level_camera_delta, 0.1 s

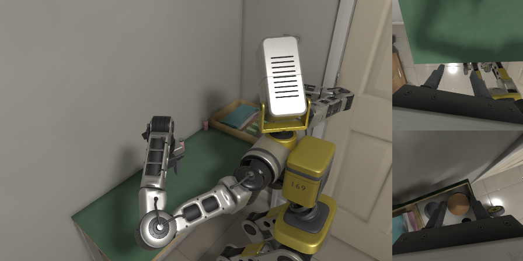R 443 818 1330, 26 94 22, 64 0 -77, 56. L -136 643 691, -5 100 7, 83 0 55, 61. Base. Camera 886, -3 56 83, 100 6 0

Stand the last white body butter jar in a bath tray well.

R498490499 L500500500
